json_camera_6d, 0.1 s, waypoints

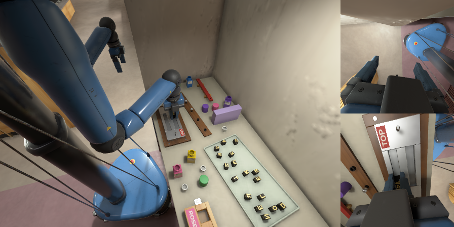R 18 11 772, 6 66 75, -97 23 -12, 17. L -296 -290 925, 6 65 76, 1 76 -65, 94. Base. Camera 629, -6 -66 -75
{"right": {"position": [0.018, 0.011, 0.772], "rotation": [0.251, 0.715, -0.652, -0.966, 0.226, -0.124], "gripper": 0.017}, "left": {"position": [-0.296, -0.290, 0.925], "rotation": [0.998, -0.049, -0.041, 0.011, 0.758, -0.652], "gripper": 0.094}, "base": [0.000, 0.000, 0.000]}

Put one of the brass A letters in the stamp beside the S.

{"right": {"position": [0.018, 0.014, 0.777], "rotation": [0.251, 0.715, -0.652, -0.966, 0.226, -0.124], "gripper": 0.027}, "left": {"position": [-0.296, -0.291, 0.925], "rotation": [0.998, -0.048, -0.038, 0.012, 0.761, -0.649], "gripper": 0.094}, "base": [0.001, 0.000, 0.000]}
